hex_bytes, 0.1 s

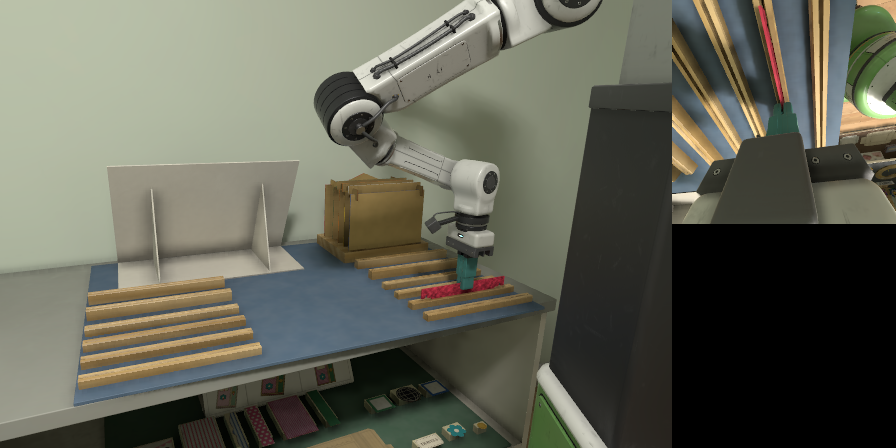R 288 382 958, 0 100 0, 41 0 -91, 1. Base. Camera 427, 1 26 97, 100 -3 0

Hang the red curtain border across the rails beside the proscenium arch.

8027FC7BA800800800FFB800800800
